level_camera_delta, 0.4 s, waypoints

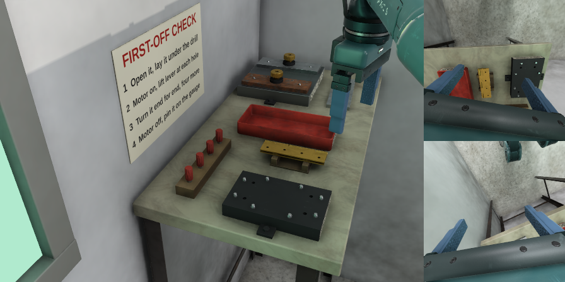R 574 261 785, 0 100 0, -64 0 -77, 110. L 220 316 585, 0 100 0, -64 0 -77, 110. Base. Camera 1317, -2 53 85, 100 3 0

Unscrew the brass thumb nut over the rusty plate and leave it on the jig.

R497501500500500500500 L497502500500500500500 B570541560
